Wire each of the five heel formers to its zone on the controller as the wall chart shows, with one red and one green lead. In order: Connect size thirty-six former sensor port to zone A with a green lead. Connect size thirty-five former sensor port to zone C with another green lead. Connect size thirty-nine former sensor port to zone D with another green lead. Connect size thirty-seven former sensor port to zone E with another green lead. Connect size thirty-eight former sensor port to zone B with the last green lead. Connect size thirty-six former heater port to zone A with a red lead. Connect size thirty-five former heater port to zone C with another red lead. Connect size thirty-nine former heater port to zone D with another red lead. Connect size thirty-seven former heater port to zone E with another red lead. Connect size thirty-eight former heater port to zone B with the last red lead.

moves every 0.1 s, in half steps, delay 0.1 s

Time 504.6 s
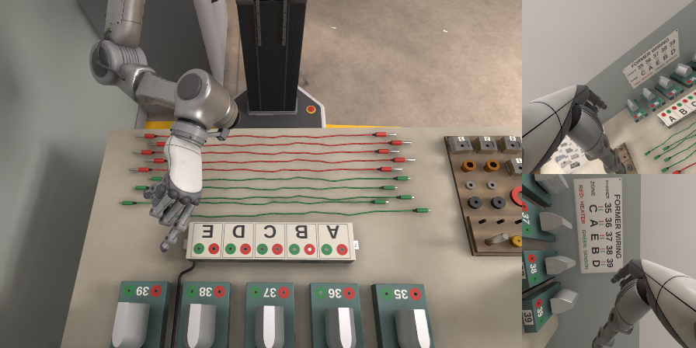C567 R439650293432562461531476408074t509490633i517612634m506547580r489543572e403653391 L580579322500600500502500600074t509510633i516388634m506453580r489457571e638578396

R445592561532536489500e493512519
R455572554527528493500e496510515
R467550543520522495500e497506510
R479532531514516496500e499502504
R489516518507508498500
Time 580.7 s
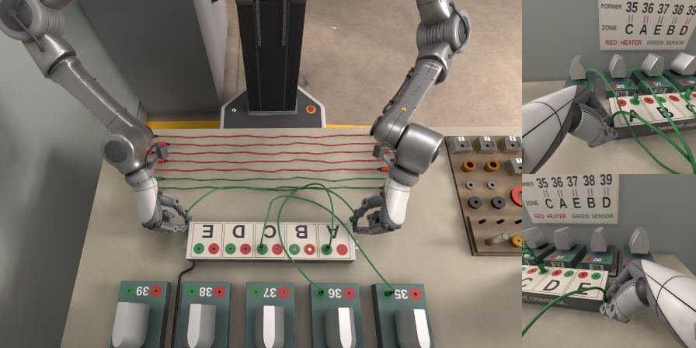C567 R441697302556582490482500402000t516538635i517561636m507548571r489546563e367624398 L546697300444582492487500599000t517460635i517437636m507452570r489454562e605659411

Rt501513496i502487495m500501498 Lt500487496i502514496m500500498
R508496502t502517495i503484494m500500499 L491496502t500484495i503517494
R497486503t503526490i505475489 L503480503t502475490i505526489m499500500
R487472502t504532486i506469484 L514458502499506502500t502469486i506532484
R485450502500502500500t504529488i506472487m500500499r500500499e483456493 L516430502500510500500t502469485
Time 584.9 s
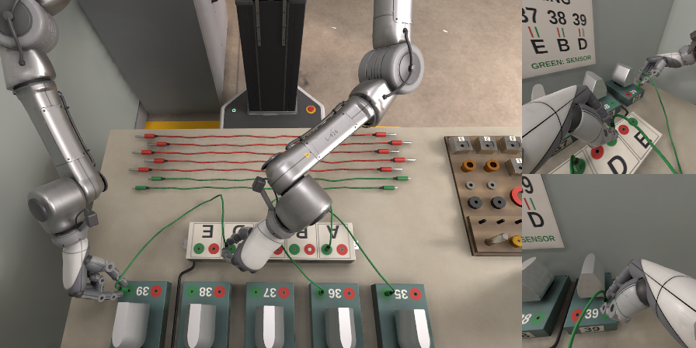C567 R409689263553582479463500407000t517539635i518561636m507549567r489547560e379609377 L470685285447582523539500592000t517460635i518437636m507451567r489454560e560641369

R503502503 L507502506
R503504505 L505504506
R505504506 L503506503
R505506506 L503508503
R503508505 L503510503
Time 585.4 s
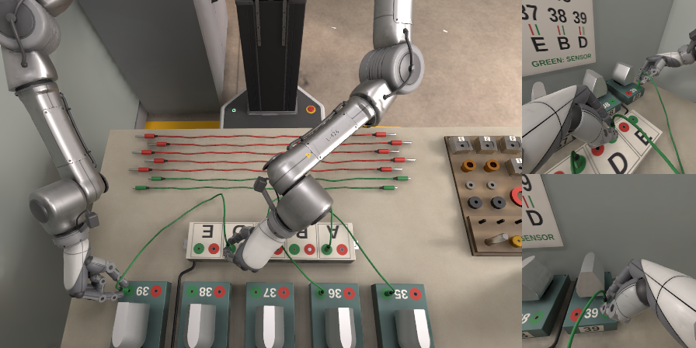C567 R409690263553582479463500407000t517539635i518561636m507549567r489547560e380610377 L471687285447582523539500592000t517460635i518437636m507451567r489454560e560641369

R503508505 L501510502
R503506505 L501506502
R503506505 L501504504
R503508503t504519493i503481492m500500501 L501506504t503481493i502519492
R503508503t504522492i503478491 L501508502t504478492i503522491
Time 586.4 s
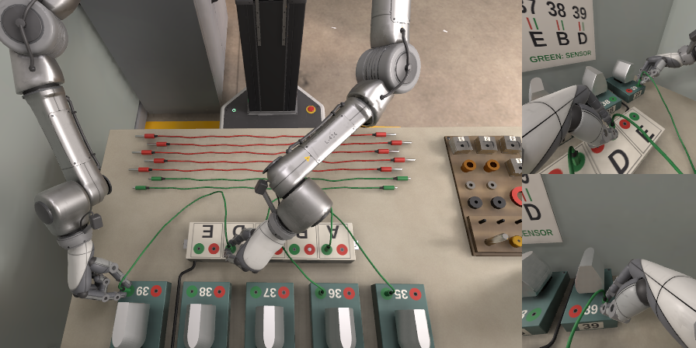C567 R409693263554582478463499407000t517539635i517560636m507549568r489547560e382613376 L471690285446581522539501592000t517459634i518438636m507451567r489454560e559642370

R503512505t506532486i506470485 Lt506468486i505531485
L501512504
hold
hold
hold
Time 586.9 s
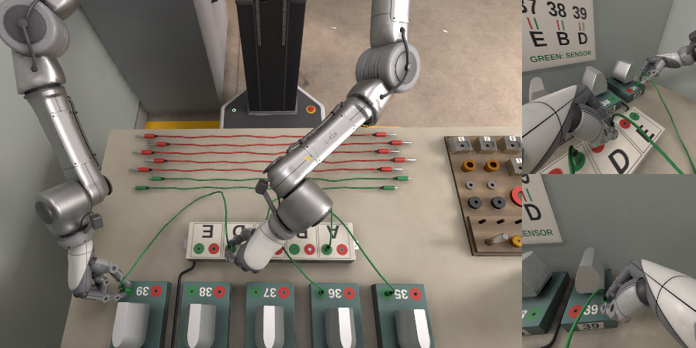C567 R409693263554581478463499407000t517539634i518560636m507549568r489547560e383613376 L471690285446581522539501592000t517459634i517438636m507451567r489454560e558642370

R503504505t504521492i503479491 L503504503t504479492i504521492
R503498505t501505499i501495499 L503496503t501495499i501505499
R503492503t500499500i498500500 L501492504t500501500i499500500
R505488504i495501499 L501488504
R505484506t500499500i498500499 L501484504t500500499i499500499
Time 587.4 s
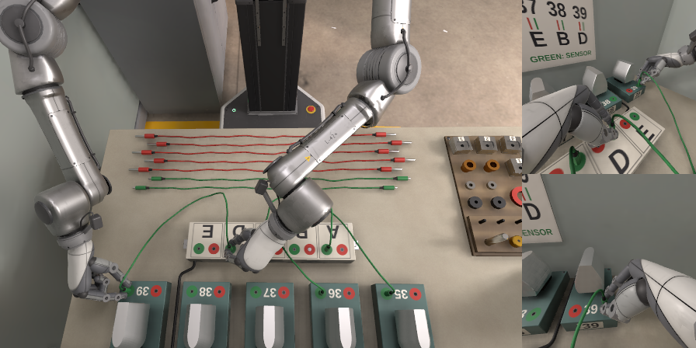C567 R409693263553582479463500407002t516537635i519562637m507549568r489547560e381612377 L471690285447582523539500592002t517461635i517436636m507451567r489454560e560642370

R504480507i499501499 L499478504t500500499i500500499
R504480507t500497500i499503500 L499480504t500502499i500497499
R505486506t499495499i499507499m500498503r500498504 L501486504t499506499i499494499m500501505r500502504
R503492503t499496500i499505500m500498505r500498505 L501492502t499506500i499495500m500501504r500501506
Rt500499500m500499508r500499506 Lt499503500i499499500m500501508r500501506
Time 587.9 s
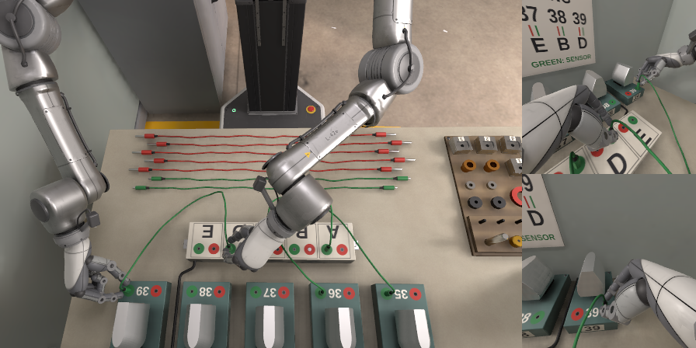C567 R409689263553582479463500407006t516534635i517565636m507548569r489547560e379610377 L470686285447582522539501592005t516464634i517433635m507451568r489454561e560641370

R503498505r500499506 Lm500500505r500501506
Ri500499500m500500504r500499505 Li500502500m500499505r500501505
Rt501504500i500497500m500500505r500498505 Lt500499500m500500506r500501504
R505498504t501506500i500494500 L503498503t501496500i501504500
Rt501506500i501494500 L504500499i501505500
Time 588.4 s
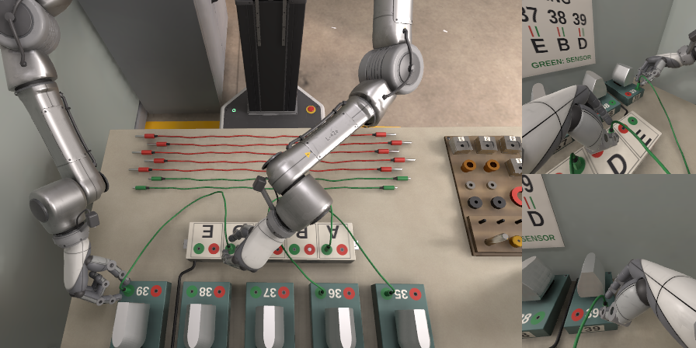C567 R409689263553582479463500407006t516535635i517567636m507546579r489544570e379610377 L470686285447582522539500592008t516466634i516432635m507453579r489456571e560641369

R505498504t501506500i501493500
Rt501505500i501494500 Lt500497500i500505500
Rt500500499i501494500 Li500504500
Rt501504498i501495498 Lt500497500i500505500
R503502505t501509497i501492496m500500497r500501498 L501500504t501497500i501505500
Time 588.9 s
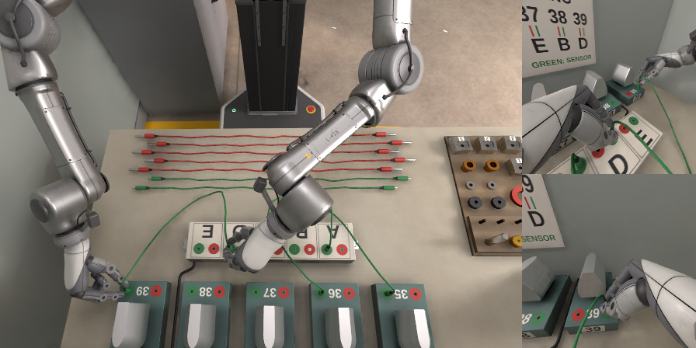C567 R410689263553582479463500407000t517539635i518560637m507547580r489543571e380610377 L471686285447582522539501592000t517462634i517439636m507453581r489456571e560641369

R501504504r500500497 L501504504t501497500
R501506504t501511497i501492497m500500496r500500497 L501506502t500497499i501504498m500500499
R501510504t501508498i501492498m500500497r500500497 L501510502t500492497i501508496m500500497r500500497
R503514505m500500497r500500497 L501514502t501488496i502512495m500500496
R503518505m500500497r500501497 L501516502t501488496r500500497
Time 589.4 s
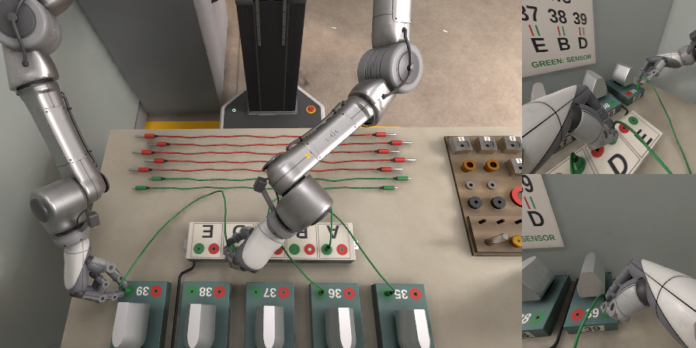C567 R409689263554582478463499407000t517542634i517560636m507547576r489544567e380611377 L470687285446581522539501592000t517460634i518442635m507453579r489456569e559641369

R503524503502500501500m500501498 L502520501t500492498i501508497m500500497r500500497
R501526502 L502524501t500495499i500506498m500500497r500500497
Rt501508498 Lm500500497r500499497
hold
L501516502
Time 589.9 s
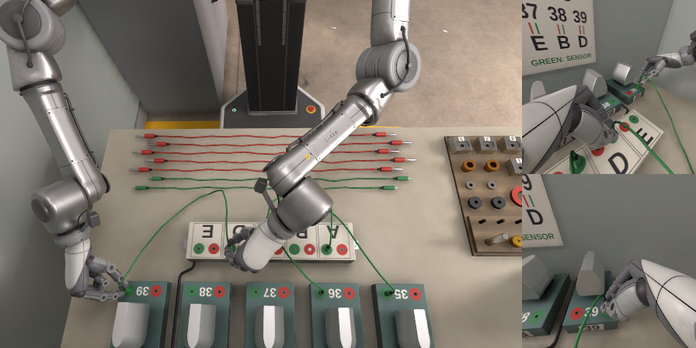C567 R409691263554581478463499407000t517541634i517560636m507548573r489544565e382611376 L471688285446581522539501592000t517461634i518442635m507452574r489456565e558641369

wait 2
Lt500494498
R505516504t500503499i500496499 L501514504t500497499i500503499
R505512504t500499500i500501500 L501510504t500501500i500499500
R503508505 L501506504
R503504505500500500500t500499500i500501500 L501504504500500500500t500501500i500499500
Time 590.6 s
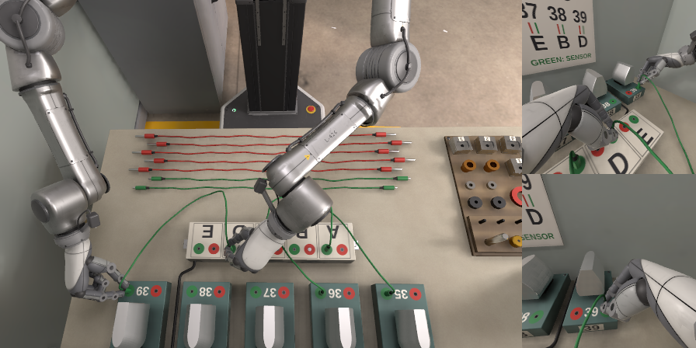C567 R409691263554582479463500407000t517540634i518560636m507548573r489544565e381611376 L471688285446581522539501592000t517462634i518441635m507453573r489455564e559641369

R505500506t500499500i500501500 L503500505t500501500
R502494507t500499500i500502500 L505492504t500502500i500498500
R493472510t499495500i499506500m500500501r500500501 L515472500t499505500i499494500m500500501r500500501
R482450518t499492499i499508499m500499503r500499503 L528448498498500499500t499505500i498491500m500500502r500501504
R480434527501498504500t499495500i499506500m500499504r500499505 L541436501497500495500t500503500i499494500m500501504r500501505
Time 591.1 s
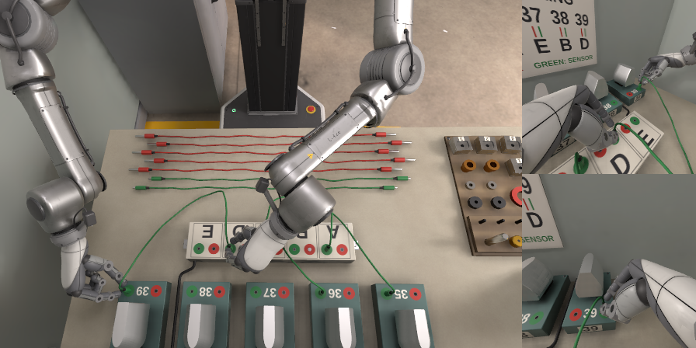C567 R407687264554581478463500407004t516537635i517565636m507548574r489544565e378610378 L472684284446582522539501592005t516465634i517437635m507452574r489455565e561641369

R485434537502496513500i500502500m500499504e466432511 L549438512498498487500m500501504r500501505
R497442541506496523500r500500503e476426505 L556448522495496476500t500499500m500501503
R505454541508494531500i500499500m499500502e487426501 L560458530494494469500m500500502
R508458544507492533500m499501502r500500501 L561462532493494467500m500499502r500500501
R510458546508492536500 L565466533493494465500
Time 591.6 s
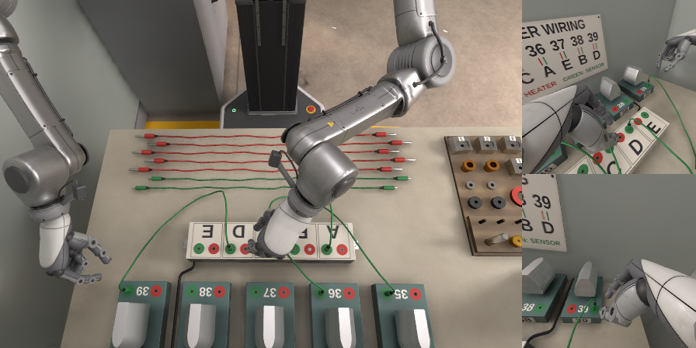C567 R404671275535592484468495406009t516533635i517568636m507547579r489543571e367589384 L489669289465593514534498594008t516467634i517432635m507453579r489457571e577637369

R510464551508494536500 L570470539494494463500e548474493
R511470555508494536500 L574474540494494463500
R511480555508492536500 L572486539494494463500
R512490553508492536500 L570494539494494463500
R511502549510494536500e518472482 L568506538494494463500
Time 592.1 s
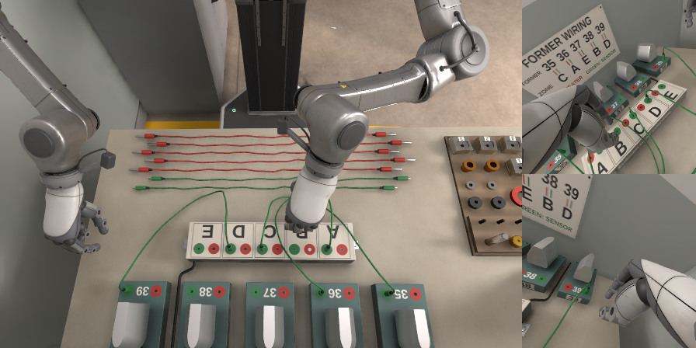C567 R405665287507599490474492404009t516533635i517568636m506547580r489543571e365578386 L508665298494600507527495596008t516466634i517432635m507453580r489457571e588632370

R511506547508494536500 L569514536494494463500
R513514549508494536500 L572520537494492463500
R512520553508494536500 L574524540494492463500
R511522555508494536500 L576526541494494463500e529496515
R513526558508494536500 L577528543494494463500e529494515
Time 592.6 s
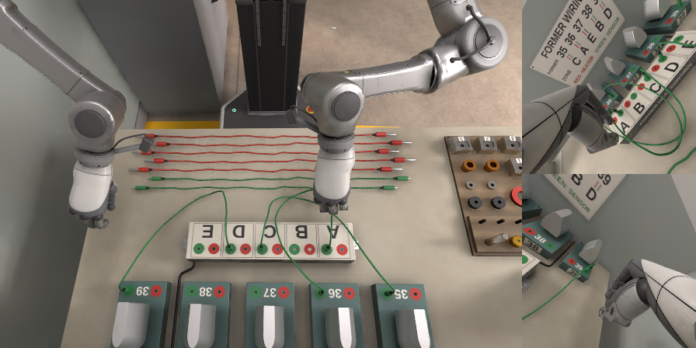C567 R406669303471596497483492402009t516533635i517568636m506547580r489543571e369575381 L531670309531595500518494598008t516466634i517432635m507453580r489457571e599631374

R511528555508494536500 L578528541494492463500
R510528551510494536500 L576530539494492463500
R510528546508494536500e540514462 L569530536494492463500
R509528542508494536500 L561532534494492463500
R507530540508494536500 L556534531495494465500
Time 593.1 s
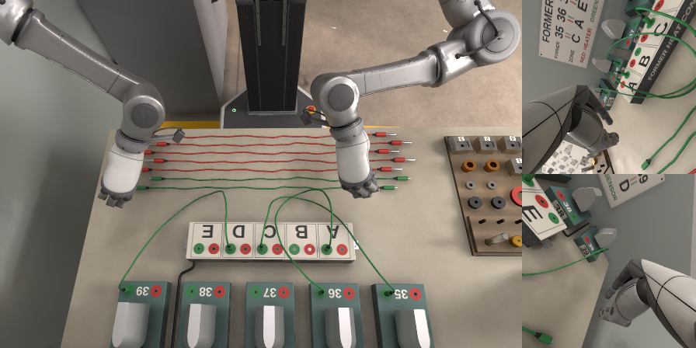C567 R407676315444583501491494401009t516533635i517568636m506547580r489543571e376578375 L549676317558582497510496599008t516466634i517432635m507453580r489457571e604632378

R507536540507494533500 L552540528496494470500
R506548545507496527500 L553550526497494474500
R505558549505498520500e538554478 L553558526496496478500e512514518
R504560543503498518500 L545558523497498482500e508514515
R503556532503496518500 L536552519498498485500e500518515
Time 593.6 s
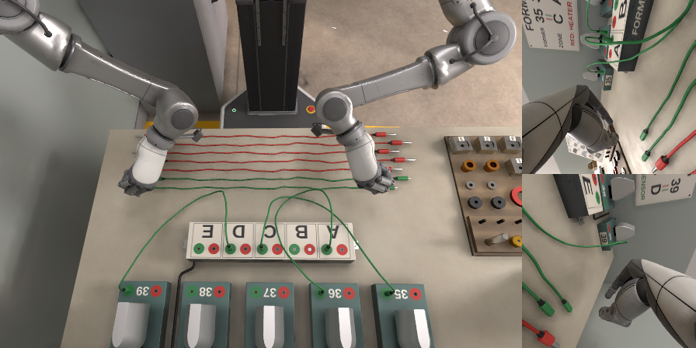C567 R408689327424564502496498400009t516533635i517568636m506547580r489543571e388592367 L566690325577563497504499600008t516466634i517432635m507453580r489457571e607636384

R504550524504496514500 L525546514498496487500e493518510
R501540517503498511500 L518538511496498491500
R501522511 L509520507
L503504503501500498500
hold
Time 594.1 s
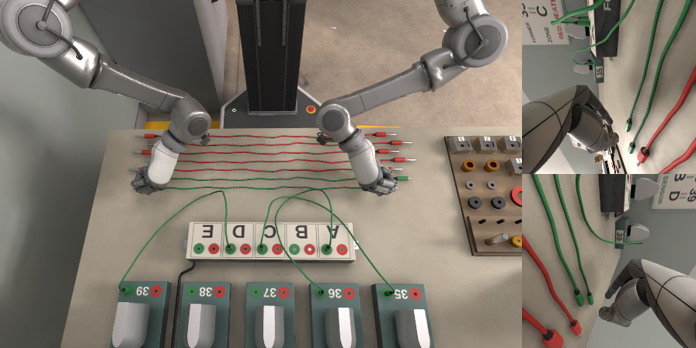C567 R408698331418557502498500400009t516533635i517568636m506547580r489543571e393600365 L570698327582558497503500600008t516466634i517432635m507453580r489457571e607639386

hold
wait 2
R498498499 L498498501
R496498499 L498500499
hold
L499498502
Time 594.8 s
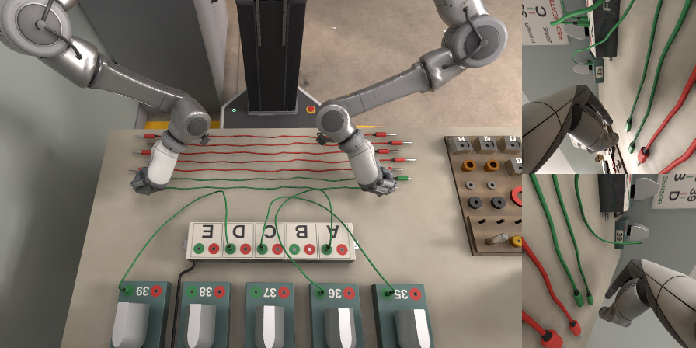C567 R408698331418558502498500400009t516533635i517568636m506547580r489543571e393600365 L570698327582557498503500600008t516466634i517432635m507453580r489457571e606640386

hold
hold
R494516500
R488530499499500502500e497534510
R490534499e491544516
R494530500 L499500502
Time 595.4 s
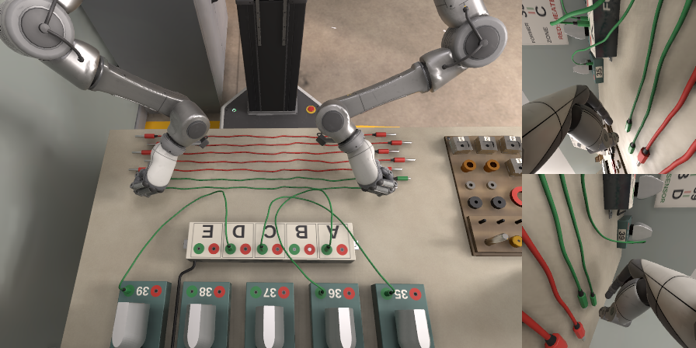C567 R406702330418557502498500400009t516533635i517568636m506547580r489543571e392606367 L570698327582557498503500600008t516466634i517432635m507453580r489457571e606640386

R498522501 L500514500
R503512503 L501530498498498499500
R512504501 L502534501
R518500501 L501530502
R512504501 L499526502
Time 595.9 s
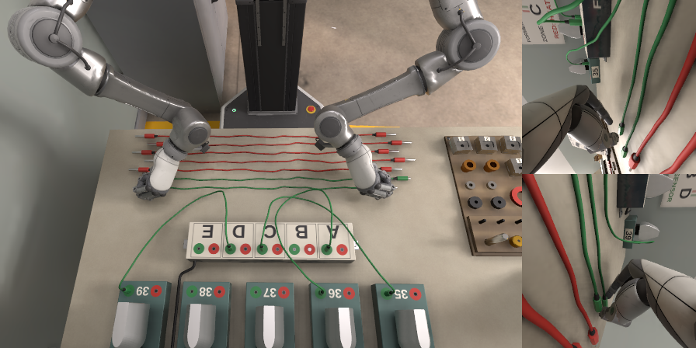C567 R407707330418557502498500400009t516533635i517568636m506547580r489543571e393609368 L570703326582557498502501600008t516466634i517432635m507453580r489457571e604642387

R501506502 L499520502
R497506503
Rt500501500 L499506502
hold
hold
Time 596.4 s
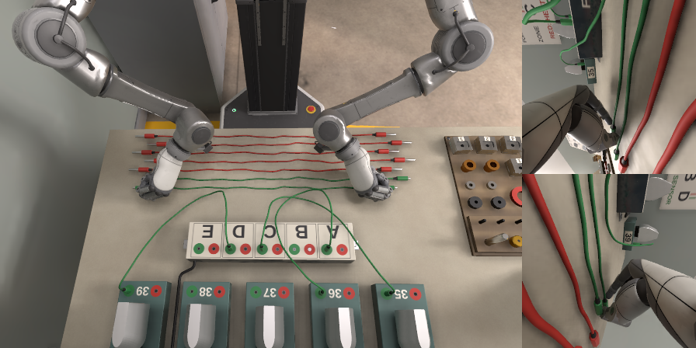C567 R408707330418557502498500400009t516533635i516568636m506547580r489543571e394610367 L570707326582557498502501600008t516467634i517432635m507453580r489457571e602644387

R497504503t501504500i501496500 L501504504t500497500i500502500
R498502506t501506500i501494500 L500500506t501496500i501504500
Rt501506500
Rt501507499i501492499 Lt501496500i501504500
Rt501508499i501492499 Lt501495500i501505500
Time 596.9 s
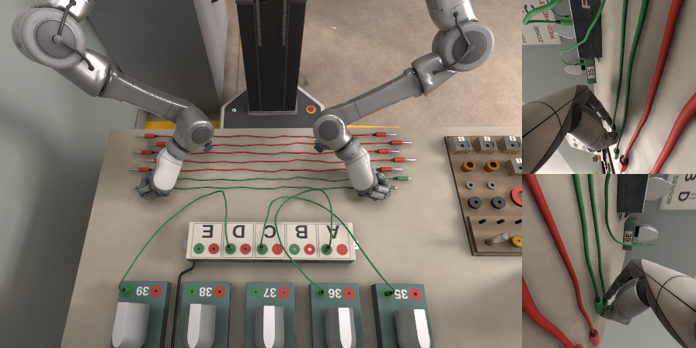C567 R408707330418557502498500400004t516536635i517565636m506547580r489543571e393610368 L570707327582557498502501600005t516465634i517434636m507453580r489457571e603644387

Ri501493499 Lt501495500
Rt501504499i501496499 Lt501494500i501506500
R497500503t501508497i502492497m500500499r500500499 L501500502t501493500i501507500
R501488502t501512496i502488496m500500496r500500497 L498488501t500496499i500504499e502490492
R506474502t501513496i502486495 L495474503t501492497i501507497m500500499r500500499
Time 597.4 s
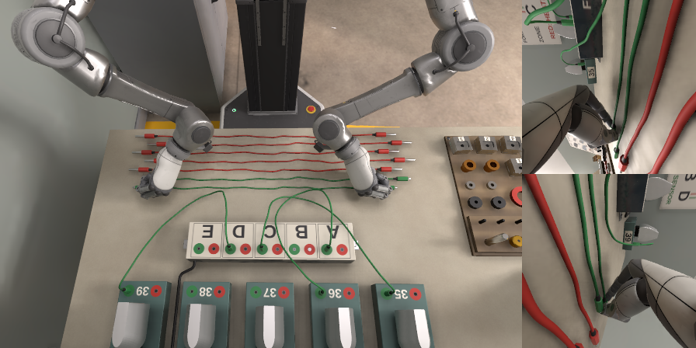C567 R408707331418557502498500400000t517539635i517562636m506548579r489543570e393609368 L570707327582557498502501600000t516462636i517437637m507453580r489457571e603643387

R508464500t501510497i501489496m500500497r500500497 L493462502t501488496i502511495m500500496r500500497
R509462505t500507498i501493498m500500497r500500497 L493462504t501492497i502508497
R505476506t501506498i501494498m500500497r500500497 L493476502t500494498i501507498m500500497r500500497
Rm500500497r500501497 L498490501500500500500m500500497r500500497
Rt501506498m500500497 Li500506498m500500497r500500497
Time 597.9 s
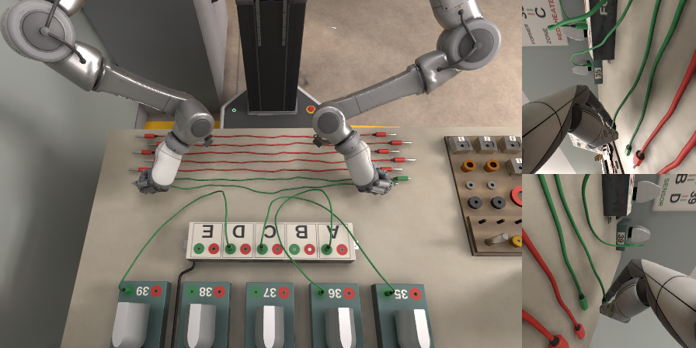C567 R410699331418557502498500400000t517538635i517562636m506548574r489544566e392605367 L568699327582557498502501600000t517461635i518438636m507453576r489457568e604641386

Ri501494498r500501499 Lm500500497r500499498
R502496501499500498500 L500498500499500502500
R508482494498502485500e487474501 L495484494500498515500
R512468487498504472500 L493468490498498529500
R515462484497504466500t501508498 L492462485498498535500
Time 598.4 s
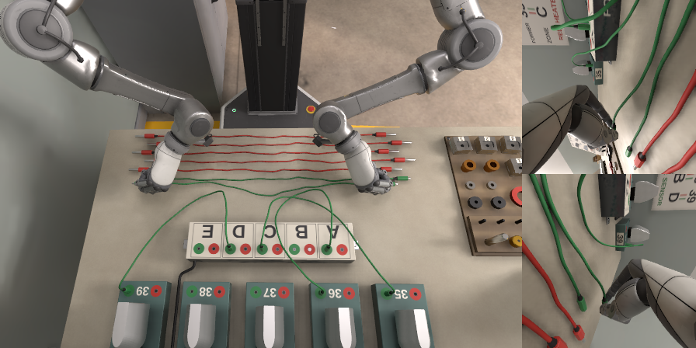C567 R411697329423563502497499400001t516538635i517561636m506548572r489545564e388600368 L567697326577563499501501600000t517462635i517438636m507452573r489456565e607639386

R516462482495502465500t501507498 L490464485498498535500e530476504
R516464482495502465500t501507498 L490466483498498535500
R518468480496502463500 L489468480498498535500
R521470477496502463500e469472520 L487470480498498535500
R521472477495502465500e474472518 L488472478496496534500
